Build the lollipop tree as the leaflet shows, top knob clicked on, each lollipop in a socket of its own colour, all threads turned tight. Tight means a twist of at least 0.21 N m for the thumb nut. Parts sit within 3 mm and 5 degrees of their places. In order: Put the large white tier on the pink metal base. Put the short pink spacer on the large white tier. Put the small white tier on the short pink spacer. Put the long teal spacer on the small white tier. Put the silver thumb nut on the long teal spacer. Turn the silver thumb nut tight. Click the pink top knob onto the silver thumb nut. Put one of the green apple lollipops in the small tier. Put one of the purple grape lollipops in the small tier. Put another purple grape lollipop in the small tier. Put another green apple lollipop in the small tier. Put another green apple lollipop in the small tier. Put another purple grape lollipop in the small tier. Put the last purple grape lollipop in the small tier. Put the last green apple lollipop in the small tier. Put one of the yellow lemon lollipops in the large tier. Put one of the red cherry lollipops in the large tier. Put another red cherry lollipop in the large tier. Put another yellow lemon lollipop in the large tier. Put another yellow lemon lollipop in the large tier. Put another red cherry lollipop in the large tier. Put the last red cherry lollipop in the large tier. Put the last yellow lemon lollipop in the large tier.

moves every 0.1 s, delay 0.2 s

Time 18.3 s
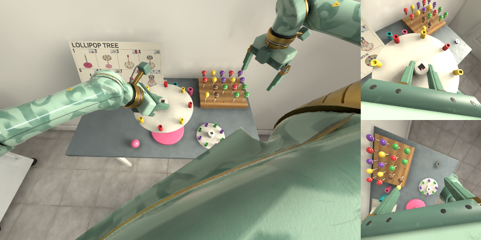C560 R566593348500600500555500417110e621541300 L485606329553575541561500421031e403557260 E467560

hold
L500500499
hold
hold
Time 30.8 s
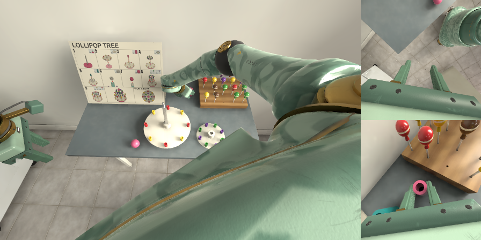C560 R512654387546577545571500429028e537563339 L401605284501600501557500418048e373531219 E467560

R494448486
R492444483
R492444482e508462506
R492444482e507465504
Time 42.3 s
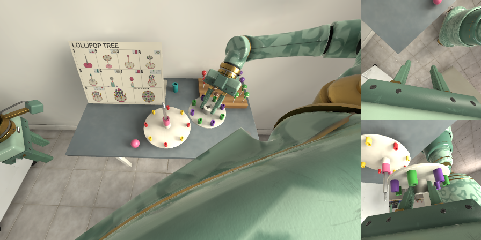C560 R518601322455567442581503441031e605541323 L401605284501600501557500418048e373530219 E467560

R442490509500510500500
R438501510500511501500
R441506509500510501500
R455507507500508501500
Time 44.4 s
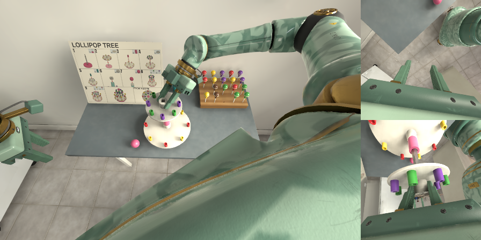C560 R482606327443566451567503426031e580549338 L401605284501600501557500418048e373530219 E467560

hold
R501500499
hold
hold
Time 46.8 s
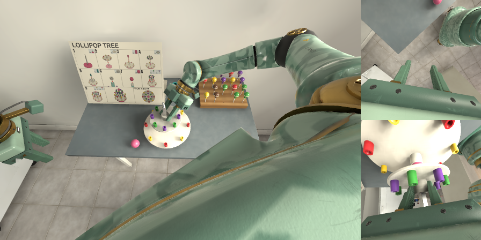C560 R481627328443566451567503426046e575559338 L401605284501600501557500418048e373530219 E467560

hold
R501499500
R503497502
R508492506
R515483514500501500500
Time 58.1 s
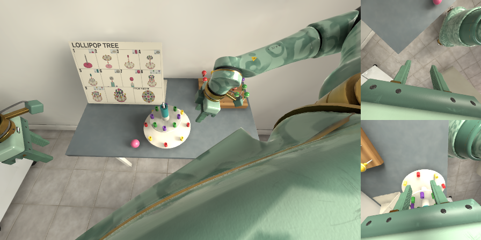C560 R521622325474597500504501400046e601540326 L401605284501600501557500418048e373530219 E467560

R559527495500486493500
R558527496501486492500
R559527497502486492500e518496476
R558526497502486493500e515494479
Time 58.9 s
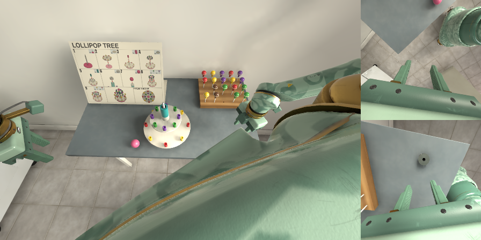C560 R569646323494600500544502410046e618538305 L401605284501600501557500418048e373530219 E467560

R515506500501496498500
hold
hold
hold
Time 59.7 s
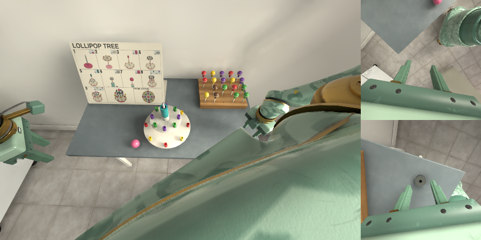C560 R576650323497600501550502413054e618538305 L401606284501600501557500418048e373530220 E467560

R500520500
R500518500
R500512500
hold
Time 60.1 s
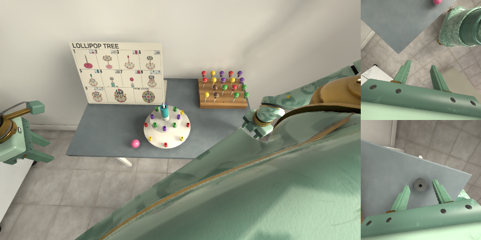C560 R576658323497600500549502413056e614542311 L401606284501600501557500418048e373530219 E467560

R500501499
hold
hold
R500500500500500500460
R500499500500500500460
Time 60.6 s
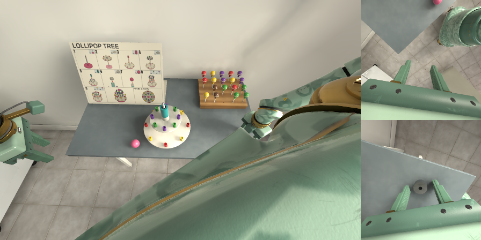C560 R576660323497600500549502413056e613542312 L401606284501600501557500418048e373530220 E467560

R500499500500500500460
R500500500500500500490
R500500500500500500490
R500499500500500500490
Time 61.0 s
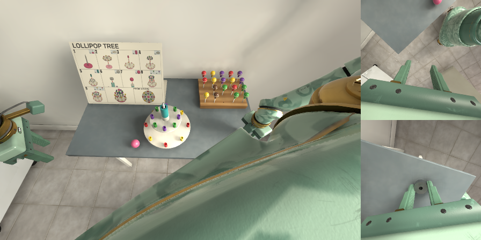C560 R576660323497600500549502413031e613542312 L401606284501600501557500418048e373530220 E467560

R500498500
R501492499
R499483499
R492468499
R483455500
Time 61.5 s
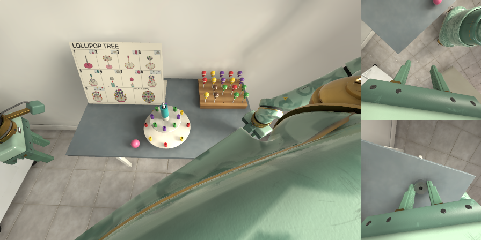C560 R576657323497600500549502413031e615541309 L401606284501600501557500418048e373530219 E467560

R475448501
R471446502
R468445502
R467445502498500500500
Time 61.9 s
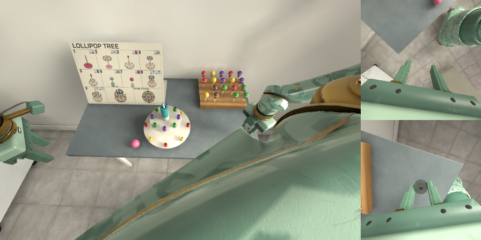C560 R569638323497600501550502413031e621535301 L401606284501600501557500418048e373530220 E467560

R466445501494500500500
R463447500490500500500
R456454501491500500500
R448465503496500499500
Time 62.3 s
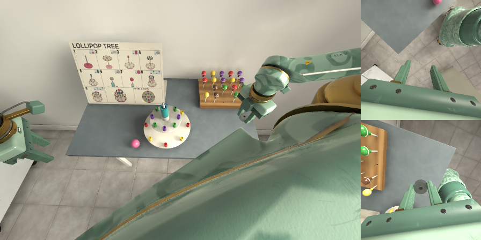C560 R556615324498600496550498414031e619534303 L401606284501600501557500418048e373530220 E467560

R441478505503500499500
R437488507508500500500
R436495506508500501500
R434497506506500502500
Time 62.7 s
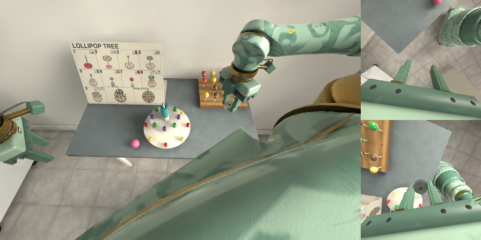C560 R534602325500600494550495414031e603540324 L401606284501600501557500418048e373530220 E467560

R435498505
R436498505
R437498504
R439498504
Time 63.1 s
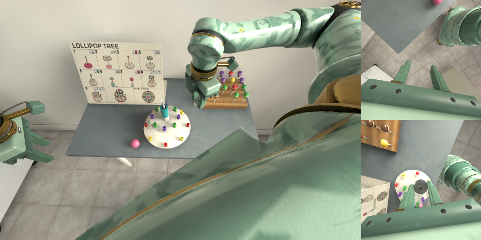C560 R507601327499600500550501413031e576546340 L401606284501600501557500418048e373530219 E467560

R452498503
R469499502
R485499502
hold
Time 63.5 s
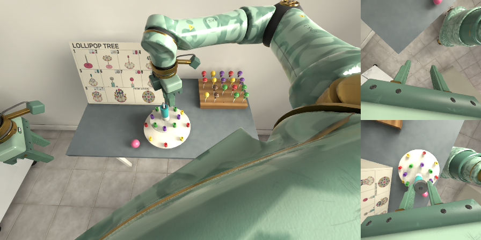C560 R485600328499600500550501413031e556547345 L401606284501600501557500418048e374530220 E467560

hold
hold
R500501499
R501503499
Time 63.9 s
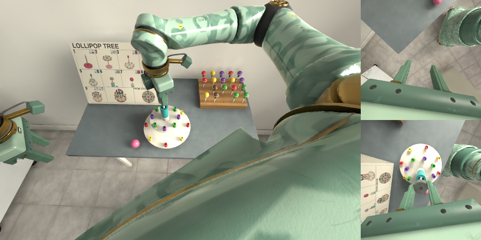C560 R482600328498600500550501413031e554547345 L401606284501600501557500418048e373530220 E467560

R501505500
R500506500
R500507499500500499500
R500507499
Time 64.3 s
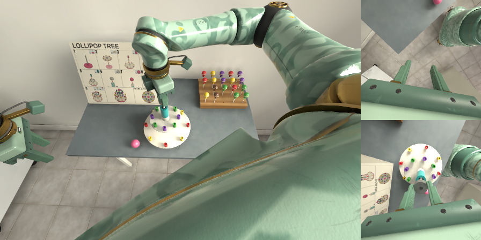C560 R482602328498600500550501413031e554548344 L401606284501600501557500418048e373530219 E467560

R500506500
R500504500
hold
hold
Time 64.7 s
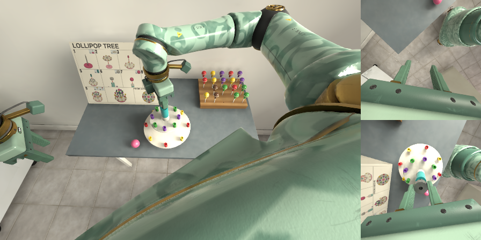C560 R482605328499600500550501413031e554549344 L401606284501600501557500418048e373530219 E467560

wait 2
R501501499
R501503499
R501506500
R500507500
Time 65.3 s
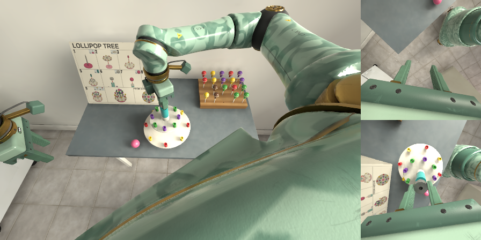C560 R482605328499600500550501413031e554550344 L401606284501600501557500418048e373530219 E467560

R500506499
R500504499
hold
hold
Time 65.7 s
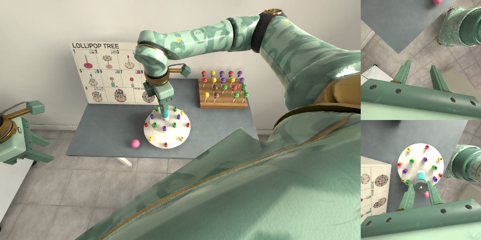C560 R482608328498600500550501413031e554551344 L401606284501600501557500418048e373530219 E467560

R501501499500522500500
R501501499500545500500
R501501498501555500500
R501501498501557500500
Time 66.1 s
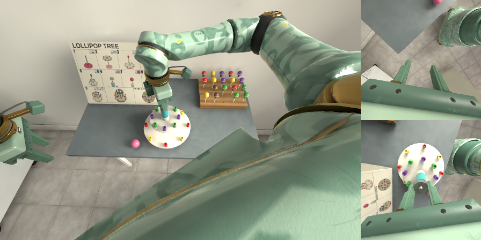C560 R482608329498600500521501402031e554553343 L401606284501600501557500418048e373530219 E467560

R501501498500557500500
R501501497500556500500
R501501497500556500500
R501501497500557500500e500508499
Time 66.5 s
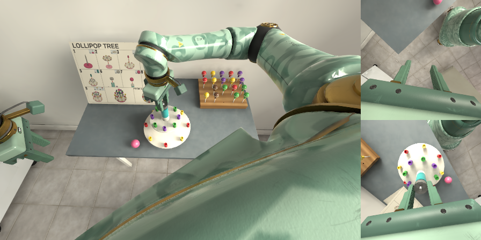C560 R482608329498600501443500418031e554559342 L401606284501600501557500418048e373530219 E467560

R501501497500557500500e499503500
R500501497500556500500e499502500
R500501497500556500500e499502499
R500501496500557500500e499500500
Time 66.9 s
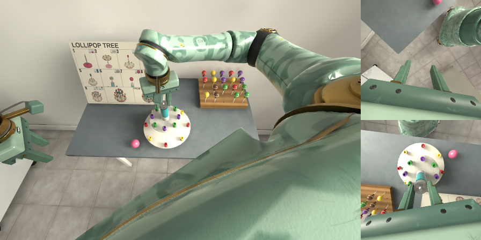C560 R483607329498600501401498486031e554560341 L401605284501600501557500418048e373530219 E467560

R500501496500557500500e499501500
R500501497500557499500e499501500
R501501499499557499490e500501499
R501501498499556500490
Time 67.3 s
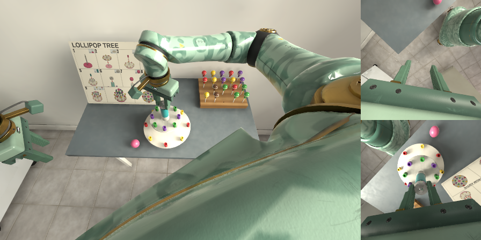C560 R483607328498600501422498563029e554560341 L401605284501600501557500418048e373530219 E467560

R501501498500556500490
R501501497500553500500
R501501497500534500500
hold
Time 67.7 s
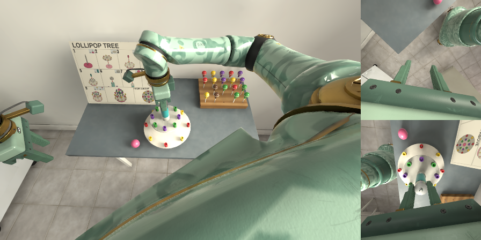C560 R482608329498600501491499600029e554565340 L401605284501600500557500418048e373530219 E467560

hold
hold
R500499499
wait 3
R500499499
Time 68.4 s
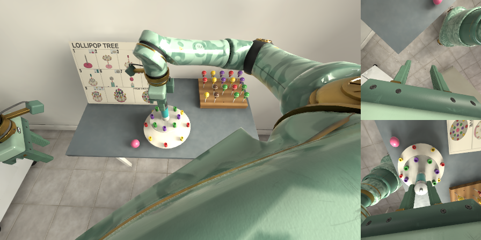C560 R482608329498600501502499600029e554566339 L401605284501600501557500418048e373530219 E467560

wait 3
R500499499500500500510
hold
hold
R500500500
R501500500500495500500
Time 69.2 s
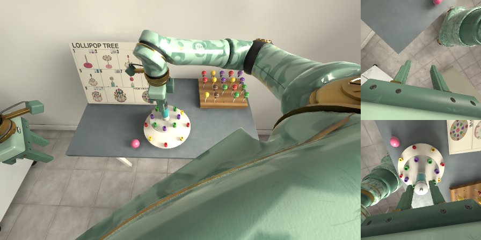C560 R482608329498600501502499600039e554566340 L401605284501600501557500418048e373530219 E467560

R502501499500474500500
R502501498500453500500e502481507
R501500499500443500500
R500499500499441500500
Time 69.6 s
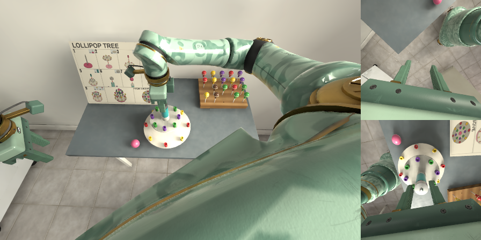C560 R482608329498600501478499597039e554562341 L401605284501600501557500418048e373530219 E467560

R500499500499441500500
R501499500500442500500
R501499500500442500500
R500499500500441500500
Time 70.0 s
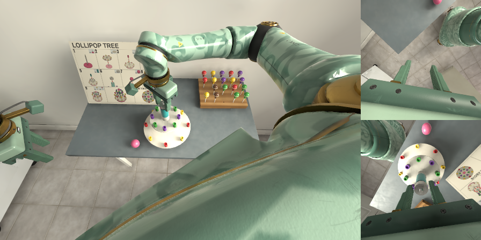C560 R482608328499600500411499546039e554554343 L401605284501600501557500418048e373530219 E467560

R500499500500441500500
R500499500500442500500
R500499501499442500500
R500499501499441500500
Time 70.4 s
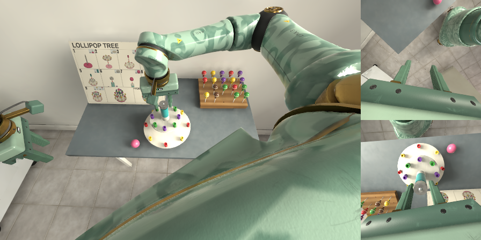C560 R483608328498600501407499462039e554548345 L401605284501600501557500418048e373530219 E467560

R500499500500441500500
R500499499500441500500
R500500499500440500500
R500500500500441500500
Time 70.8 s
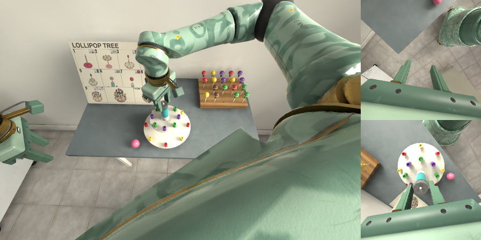C560 R482608328498600501468500405039e553541345 L401605284501600501557500418048e373530219 E467560

R500499501500442500500
R500499500500441499500
R500499500500441499500
R500499500500441500500
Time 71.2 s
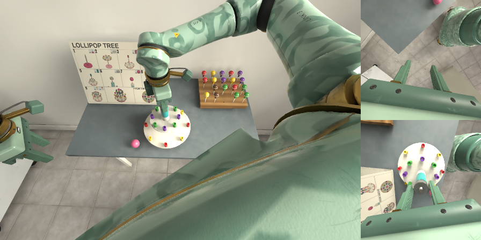C560 R482608328498600501552502415039e551536345 L401605284501600501557500418048e373530219 E467560

R501499500499441500500
R501499500499441499500
R500499500500441499500
R500500500500441499500
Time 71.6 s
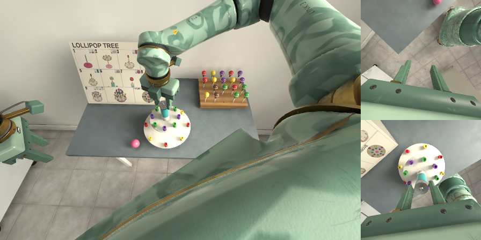C560 R483608328498600500599502484039e550531345 L401605284501600501557500418048e373530219 E467560

R500499500500441499500
R500499500500447500500
R500499499500467500500
hold
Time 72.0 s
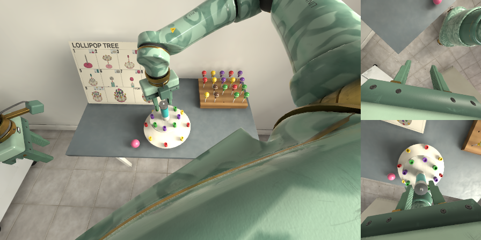C560 R482608328498600500577501564039e548526345 L401605284501600501557500418048e373530219 E467560

hold
R501500500500501500461
hold
R501500500500500500500
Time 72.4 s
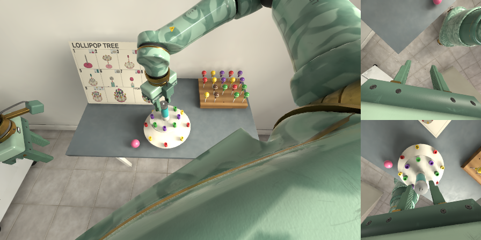C560 R482608328498600500563501578039e548526345 L401605284501600501557500418048e373530219 E467560

hold
hold
R500500500500514500500
R500500500500535500500
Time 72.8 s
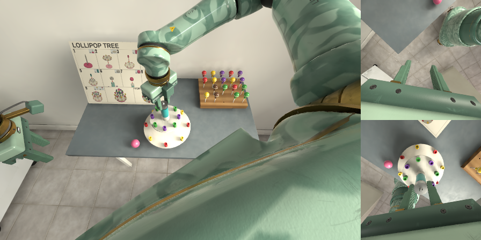C560 R483608328498600500563501578030e548526345 L401605284501600501557500418048e373530219 E467560

R500500500500548500500
R500500499500552501500
R500500499500553501500
R500500499500553501500
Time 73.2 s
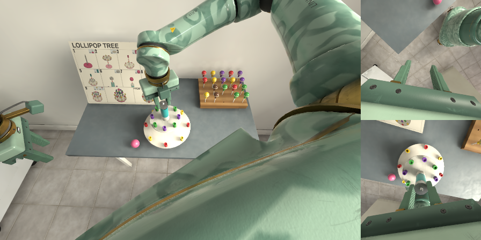C560 R483608328498600500596502527029e549529345 L401605284501600501557500418048e373530219 E467560

R500500499500553501500
R500500499501553501500
R499500499501553501500
R499501499501554501500
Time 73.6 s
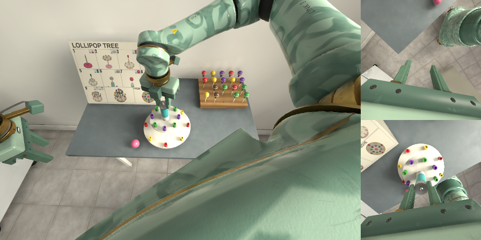C560 R483608328499600500588501452029e551533345 L401605284501600501557500418048e373530219 E467560

R499501499501553501500
R499501499501552501500
R499501499501552501500
R499501499501553501500
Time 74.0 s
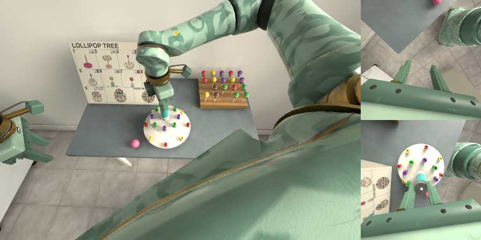C560 R483608328499600500528500404029e552538345 L401605284501600501557500418048e373530219 E467560

R499501499501554501500
R499501499502553500500
R499501500502552500500
R499501500501553500500
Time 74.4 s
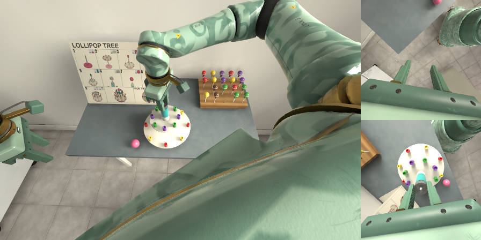C560 R483608328498600500452499412029e553544345 L401605284501600501557500418048e373530219 E467560

R499501500501553500500
R499501500501553500500
R499501500501553500500
R499501499501553500500
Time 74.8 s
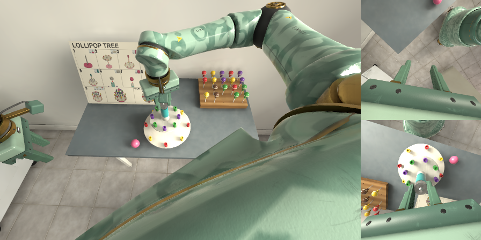C560 R483608328498600500404498471029e554549344 L401605284501600501557500418048e373530219 E467560

R500501499501553500500
R500501499501553500500
R500501499501553499500
R500501499500553500500
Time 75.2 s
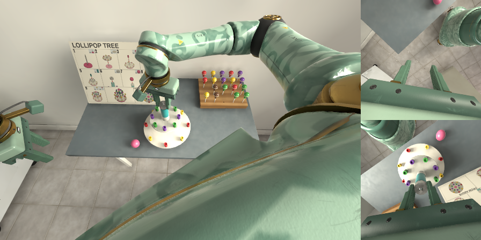C560 R483608328498600500412498547029e555555343 L401605284501600501557500418048e373530219 E467560

R500502498500553500500
R501502498500552500500e499520493
R501502498500539500500
R501502497500519500500
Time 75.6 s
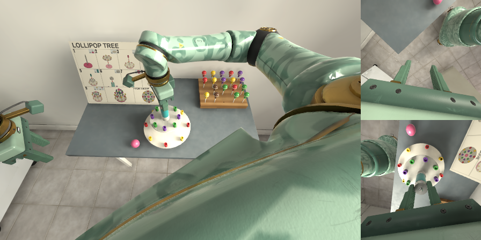C560 R482608329498600500469499595029e554562341 L401605284501600501557500418048e373530219 E467560

R501502497500505500500
hold
R500499499500500500500
hold
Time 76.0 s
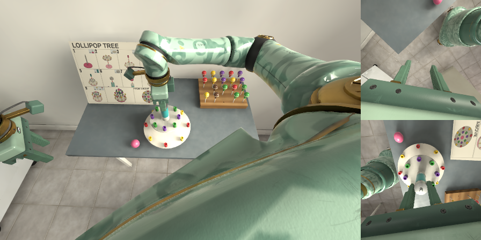C560 R482608329498600500487499599029e554564340 L401605284501600501557500418048e373530219 E467560

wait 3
R501499499500500500510
hold
hold
R500500500
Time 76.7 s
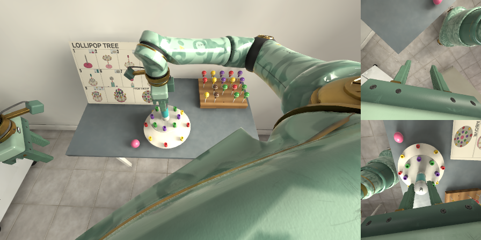C560 R482608329498600500487499599039e554564340 L401605284501600501557500418048e373530219 E467560

R500501500500488500500
R500501498500466500500
R501501498500449500500
R501500499500444500500
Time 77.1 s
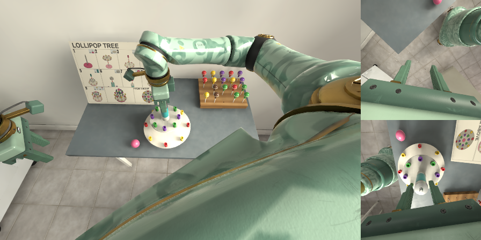C560 R482608328498600500465499594039e554562341 L401605284501600501557500418048e373530219 E467560

R501499500500442500500
R500499501500443500500
R500499500500443500500
R500499500500443500500
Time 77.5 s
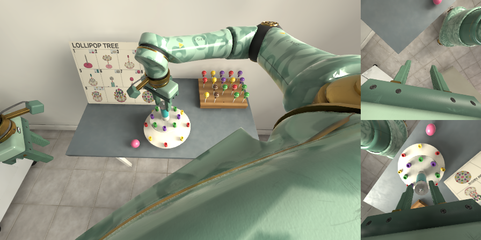C560 R483609328498600501407498537039e554555343 L401605284501600501557500418048e373530219 E467560

R501499500500443500500
R501500500500442500500
R500500500500442500500
R500499500500443499500
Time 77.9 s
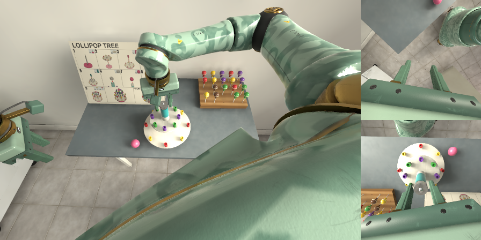C560 R483609328498600501411499454039e554549344 L401605284501600501557500418048e373530219 E467560

R500499500500443499500
R500499500499443500500
R500499500499443500500
R500499501500443500500
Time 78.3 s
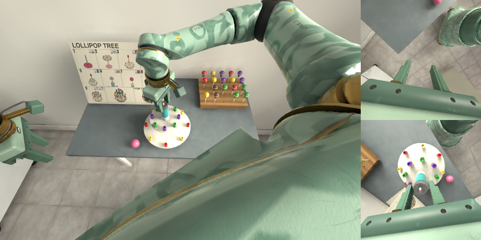C560 R483609328498600501475500403039e553543345 L401605284501600501557500418048e373530219 E467560

R500499500500443500500
R500499500500442500500
R500499500500442499500
R501499500500442499500
